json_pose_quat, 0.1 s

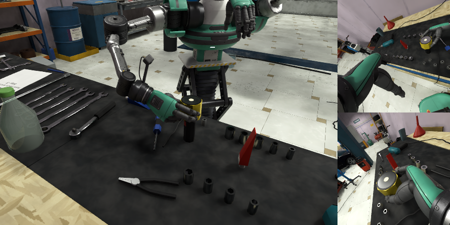R 526 -274 124, -20 84 -50, 97 23 -1, 61, tips 16 9 124, 23 85 125, 6 85 125, -10 43 56, -22 42 51. L 358 -69 332, 0 0 -100, -100 0 0, 96, tips 15 12 123, 21 -106 124, 4 -106 125, -13 -107 122, -28 -104 102. Camera 1126 -479 508, -83 19 -53, 22 98 1
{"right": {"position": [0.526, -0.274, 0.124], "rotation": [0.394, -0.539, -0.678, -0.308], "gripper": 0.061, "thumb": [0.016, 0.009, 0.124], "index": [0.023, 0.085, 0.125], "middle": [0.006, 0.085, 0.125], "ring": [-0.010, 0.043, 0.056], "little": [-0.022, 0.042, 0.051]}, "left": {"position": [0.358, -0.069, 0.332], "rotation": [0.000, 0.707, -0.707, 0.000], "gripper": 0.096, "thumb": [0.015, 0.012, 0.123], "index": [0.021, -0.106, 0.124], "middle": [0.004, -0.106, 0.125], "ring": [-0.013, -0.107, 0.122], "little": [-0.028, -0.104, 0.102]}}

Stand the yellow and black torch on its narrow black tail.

{"right": {"position": [0.526, -0.274, 0.123], "rotation": [0.394, -0.540, -0.678, -0.307], "gripper": 0.046, "thumb": [0.017, 0.022, 0.123], "index": [0.023, 0.078, 0.125], "middle": [0.006, 0.079, 0.124], "little": [-0.021, 0.041, 0.051]}}
